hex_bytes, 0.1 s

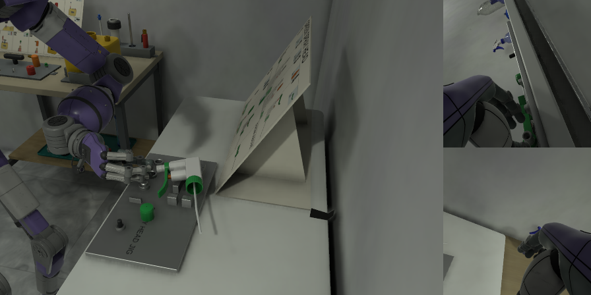R -291 91 354, 0 100 0, 86 0 -51, 96, tips 15 -12 123, 21 106 124, 4 106 125, -13 107 122. L -143 467 617, 99 12 7, -10 22 97, 26, tips 15 -26 124, 24 -67 125, 6 -68 126, -10 -40 66. Camera 508, 1 56 83, 100 -3 0

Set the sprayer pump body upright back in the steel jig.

8008008008008008000008008008008008008008008008008008008008027F48057DF7FA7DBBA7800800800800800800800800800800800800
